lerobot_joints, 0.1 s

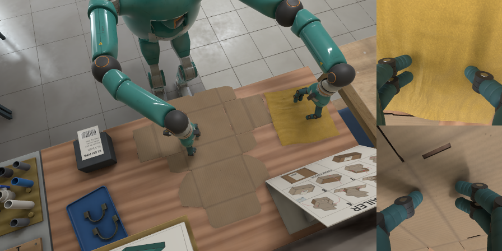R joints 120 39 -74 53 -80 81 59, 680 -51 802, 4 26 -97, -94 33 5, 40, tips 0 -30 145, 12 27 147, -12 28 146. L joints 117 62 -76 37 -86 94 4, 677 416 820, 0 0 -100, 100 4 0, 65, tips 0 41 146, 12 -42 147, -12 -41 147. Torso joints 303. Base. Camera 915 -158 1646, -34 12 -93, 29 96 1
{"right_j1.pos": 119.8, "right_j2.pos": 39.4, "right_j3.pos": -73.6, "right_j4.pos": 52.5, "right_j5.pos": -79.5, "right_j6.pos": 81.1, "right_j7.pos": 58.7, "right_grip.pos": 32, "right_thumb_x.pos": 0.0, "right_thumb_y.pos": -29.5, "right_thumb_z.pos": 145.5, "right_index_x.pos": 11.5, "right_index_y.pos": 27.4, "right_index_z.pos": 146.6, "right_middle_x.pos": -11.5, "right_middle_y.pos": 27.7, "right_middle_z.pos": 146.2, "left_j1.pos": 117.0, "left_j2.pos": 61.8, "left_j3.pos": -76.1, "left_j4.pos": 36.8, "left_j5.pos": -85.9, "left_j6.pos": 93.9, "left_j7.pos": 3.6, "left_grip.pos": 52, "left_thumb_x.pos": 0.0, "left_thumb_y.pos": 40.9, "left_thumb_z.pos": 145.8, "left_index_x.pos": 11.5, "left_index_y.pos": -41.5, "left_index_z.pos": 146.5, "left_middle_x.pos": -11.5, "left_middle_y.pos": -41.3, "left_middle_z.pos": 146.6, "t1.pos": 302.5, "forward.pos": 0.0, "left.pos": 0.0, "turn_left.pos": 0.0}

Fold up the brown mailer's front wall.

{"right_j1.pos": 118.8, "right_j2.pos": 39.1, "right_j3.pos": -74.0, "right_j4.pos": 52.5, "right_j5.pos": -80.1, "right_j6.pos": 80.0, "right_j7.pos": 58.6, "right_grip.pos": 32, "right_thumb_x.pos": 0.0, "right_thumb_y.pos": -29.6, "right_thumb_z.pos": 145.1, "right_index_x.pos": 11.5, "right_index_y.pos": 28.7, "right_index_z.pos": 149.1, "right_middle_x.pos": -11.5, "right_middle_y.pos": 28.5, "right_middle_z.pos": 146.1, "left_j1.pos": 118.3, "left_j2.pos": 66.9, "left_j3.pos": -74.8, "left_j4.pos": 49.1, "left_j5.pos": -85.0, "left_j6.pos": 94.9, "left_j7.pos": 11.4, "left_grip.pos": 49, "left_thumb_x.pos": 0.0, "left_thumb_y.pos": 41.7, "left_thumb_z.pos": 145.3, "left_index_x.pos": 11.5, "left_index_y.pos": -37.9, "left_index_z.pos": 146.7, "left_middle_x.pos": -11.5, "left_middle_y.pos": -37.7, "left_middle_z.pos": 146.7, "t1.pos": 302.2, "forward.pos": 0.1, "left.pos": -0.2, "turn_left.pos": 0.0}
